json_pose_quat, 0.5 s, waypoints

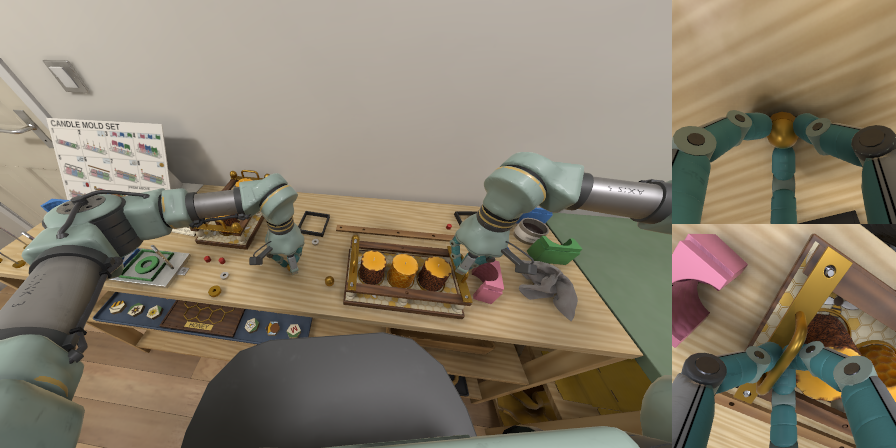R 389 -321 105, 3 -2 -100, 18 98 -1, 0, tips 0 -10 146, 6 3 146, -6 3 146. L 477 97 25, 0 0 -100, 14 99 0, 19, tips 0 16 147, 15 -10 147, -15 -9 146. Base. Head -4 45. Camera 107 -7 548, 70 -5 -71, -6 -100 0
{"right": {"position": [0.389, -0.321, 0.105], "rotation": [0.014, 0.093, 0.996, -0.009], "gripper": 0.000, "thumb": [0.000, -0.010, 0.146], "index": [0.006, 0.003, 0.146], "middle": [-0.006, 0.003, 0.146]}, "left": {"position": [0.477, 0.097, 0.025], "rotation": [0.001, -0.069, -0.998, -0.002], "gripper": 0.019, "thumb": [0.000, 0.016, 0.147], "index": [0.015, -0.010, 0.147], "middle": [-0.015, -0.009, 0.146]}, "base": [0.000, 0.000, 0.000], "head": [-0.065, 0.786]}

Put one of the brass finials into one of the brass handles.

{"right": {"position": [0.389, -0.321, 0.097], "rotation": [0.012, 0.091, 0.996, -0.006], "thumb": [0.000, -0.003, 0.143], "index": [-0.001, -0.001, 0.141], "middle": [0.001, 0.000, 0.141]}, "left": {"gripper": 0.004, "thumb": [0.000, 0.009, 0.143], "index": [0.007, -0.004, 0.143], "middle": [-0.008, -0.005, 0.143]}}
